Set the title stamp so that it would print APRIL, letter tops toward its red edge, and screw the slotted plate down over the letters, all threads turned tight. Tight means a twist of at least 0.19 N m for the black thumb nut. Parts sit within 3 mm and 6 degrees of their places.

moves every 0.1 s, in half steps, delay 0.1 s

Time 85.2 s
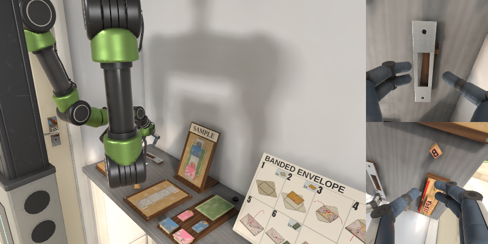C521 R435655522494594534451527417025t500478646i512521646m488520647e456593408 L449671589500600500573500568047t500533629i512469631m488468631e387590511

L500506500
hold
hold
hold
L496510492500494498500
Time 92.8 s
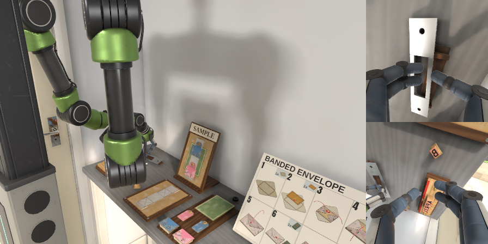C521 R435655523494594534451527417025t500478646i512521646m488520647e456593408 L447678587500600500567500574016t500517629i512484630m488484630e387590510

L500478498t500505500i500495500m500496500
L498476496502500498500m500496500
L498476490508498492500t500507500i500493500m500493500
L498478482514496482500t500504500i500496500m500496500
L498486478518496476500t500508500i500492500m500492500
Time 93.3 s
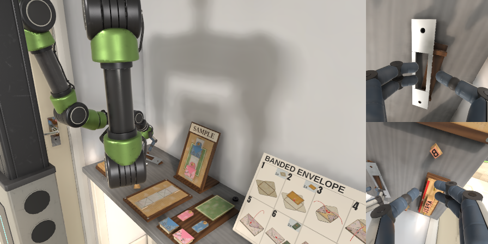C521 R435655523494594534451527417025t500478646i512521646m488520647e456593408 L447673586504600504566494575031t500524630i512477631m488477630e384591506

L498492476520496474500t500504500i500496500m500496500
L496502476520496474500t500507500i500493500m500492500
L498506476520496474500i500495500m500495500
L498506484514496482500
hold
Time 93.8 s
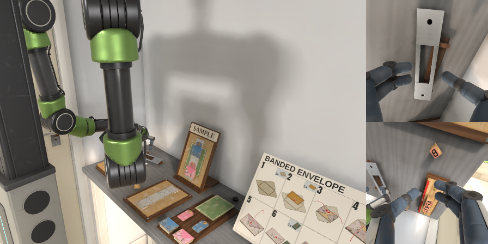C521 R435655522494594534451527417025t500478646i512521646m488520647e456593408 L447673582522596518561472574046t500532630i512469631m488469630e376593495

hold
hold
hold
Lt500499500i500501500
L498504498502502500500m500501500
L500508498
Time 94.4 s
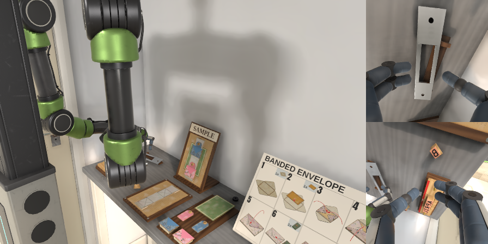C521 R435655523494594534451527417025t500478646i512521646m488520647e456593408 L447674582523595519560471574047t500532630i512469631m488468630e375593494

L500512500
L502512500
L502512500
L502512500
L502512502
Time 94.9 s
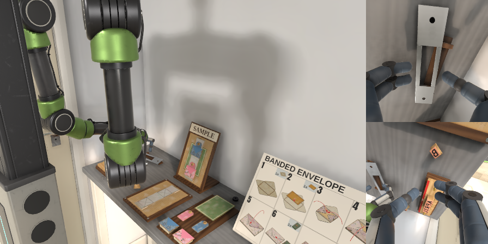C521 R435655523494594534451527417025t500478646i512521646m488520647e456593408 L448676582523595520561470574046t500532630i512469631m488469630e376593496

L502510502
L504508502
L502510500
L502508500
hold
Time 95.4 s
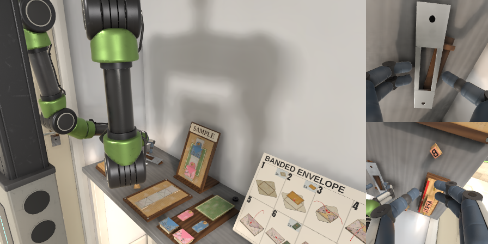C521 R435655523494594534451527417025t500478646i512521646m488520647e456593408 L448679583523595520561470574046t500532630i512469631m488469630e378593498

L500502498
hold
Lt500496500i500504500m500504500
Lt500488500i500512500m500512500
Lt500488500i500512500m500512500
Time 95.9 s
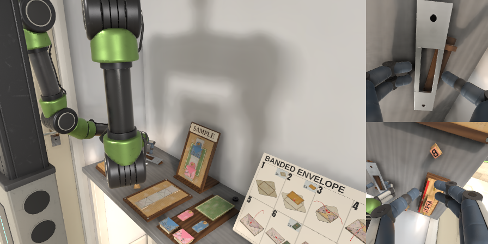C521 R435655522494594534451527417025t500478646i512521646m488520647e456593408 L448680583523595519561470574042t500530630i512471631m488471630e378593498

Lt500488500i500512500m500512500
Lt500500499i500500499m500500499
Lt500499498i500501498m500501498
Lt500497496i500501497m500501497
Lt500494498i500504499m500504499
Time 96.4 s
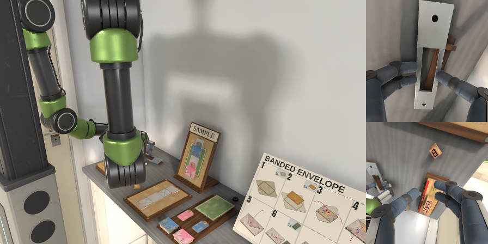C521 R435655522494594534451527417025t500478646i512521646m488520647e456593408 L448679583523595520561470574029t500523629i512477630m488477630e378593498

Lt500494498i500505499m500505499
hold
Li500506498m500506498
hold
L500498500
L500488498
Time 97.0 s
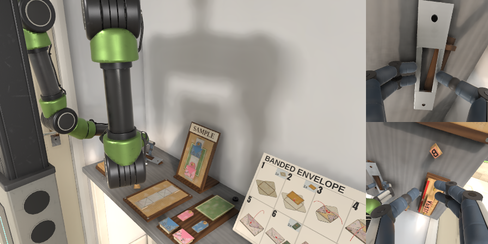C521 R435655522494594534451527417025t500478646i512521646m488520647e456593408 L448679583523595520561470574029t500523629i512477631m488477631e378593498

L496472496
L480454478502502502500
L458442458504504502500
L434440432506506506500
L413442413506508508500
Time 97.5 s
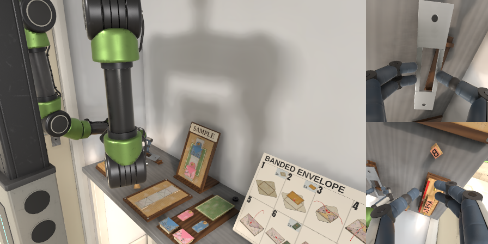C521 R435655523494594534451527417025t500478646i512521646m488520647e456593408 L442670577522595521563470572029t500523629i512477631m488477631e370593488

L403450403502510512500
L397458399494512516500
L397470399484512522500
L399484401476512526500
L409500411472510526500
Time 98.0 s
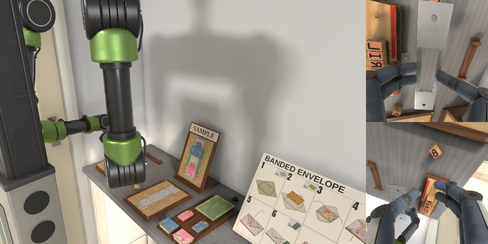C521 R435655522494594534451527417025t500478646i512521646m488520647e456593408 L420662555511598514572483567029t500523629i512477631m488477631e356589466

L423514425472510524500
L450526450480506516500
L474532476
L492528492496500504500
L498520498498500502500
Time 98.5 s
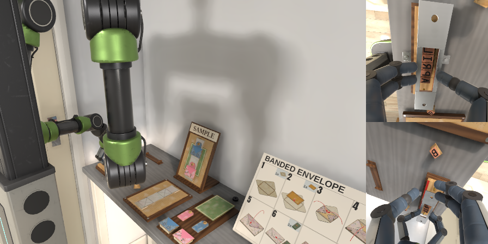C521 R435655522494594534451527417025t500478646i512521646m488520647e456593408 L409667545500600501576499565028t500523629i512477631m488477631e355587461

hold
hold
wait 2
L500500498
L498504498502498498500
L498506498504496496500
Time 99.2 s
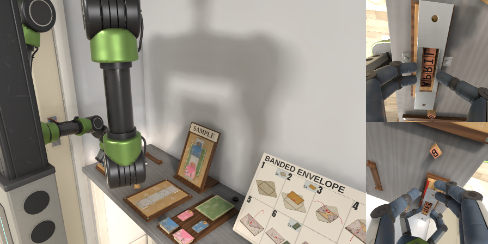C521 R435655522494594534451527417025t500478646i512521646m488520647e456593408 L409668545500600500576500565028t500523629i512478631m488478631e356588461

L498508498
L498508498
L498510498
L500512498
L500512498
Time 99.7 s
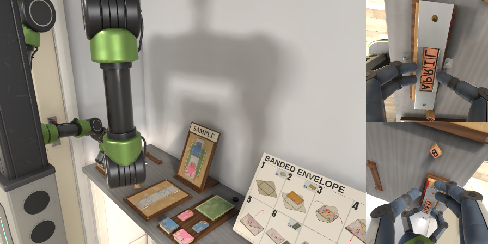C521 R435655522494594534451527417025t500478646i512521646m488520647e456593408 L409671545502600502574498567028t500523629i512478631m488478631e355588461

L500512498
L500512500
L500512500
L500512498
L500512498
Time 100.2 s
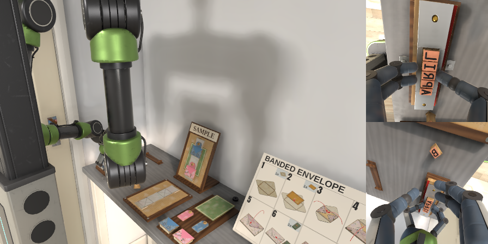C521 R435655522494594534451527417025t500478646i512521646m488520647e456593408 L409674545501600502574498567028t500522629i512478631m488478631e356588462

L500510498
L500508498
hold
hold
L500498500
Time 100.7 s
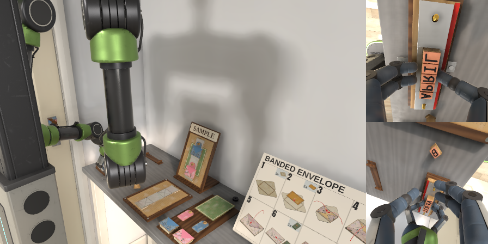C521 R435655522494594534451527417025t500478646i512521646m488520647e456593408 L409675545502600502574497567028t500523629i512478631m488478630e356588462

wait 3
L500500498t500495498i500504499m500504499
Lt500498499i500502499m500502499
Lt500501500i500499500m500499500
Lt500502500i500498500m500498500
Lt500504500i500496500m500496500
Lt500505500i500495500m500495500
Lt500506500i500495500m500495500
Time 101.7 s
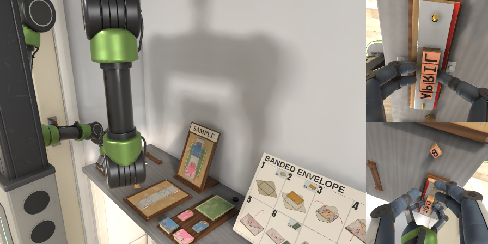C521 R435655522494594534451527417025t500478646i512521646m488520647e456593408 L409675545502600502574498567033t500525629i512475631m488475631e356588462

Li500496500
hold
hold
Lt500502500i500498500m500498500
R510498496500504500500 L500488498t500502500m500498500
R524496492500508500500 L500474498t500502500i500498500m500498500
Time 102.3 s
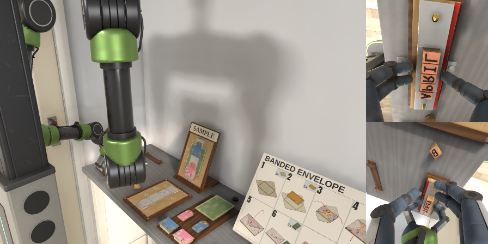C521 R435655522494594534451527417025t500478646i512521646m488520647e456593408 L409675545501600502574498567044t500531629i512470631m488470631e356588462

R554494484500516500500 L500444490504500496500t500503502i500497502m500497502
R584490475498524500500 L504412482512500490500
R612488469498532500500 L508382466520502482500
R630488463498538500500 L510364454528500474500
R642492461498542500500 L512362448530500472500
